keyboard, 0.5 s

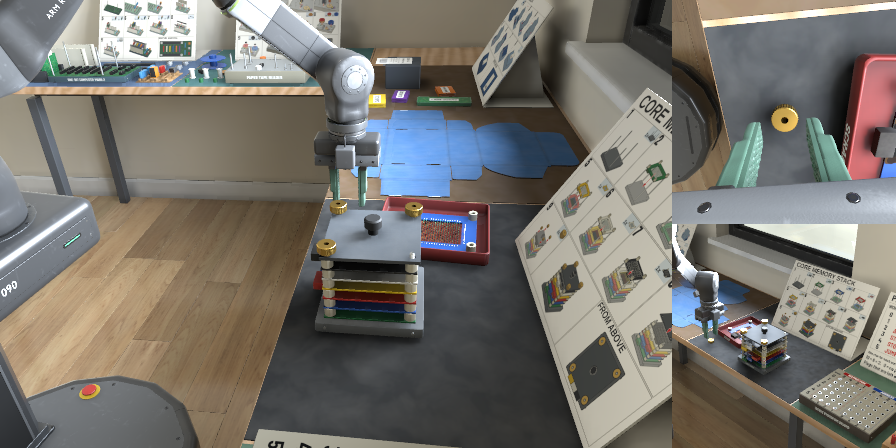R 6 453 871, 0 100 0, 99 0 -14, 35. Base. Camera 1241, -2 50 86, 100 4 0

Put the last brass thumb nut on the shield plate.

> d1 f29 w2
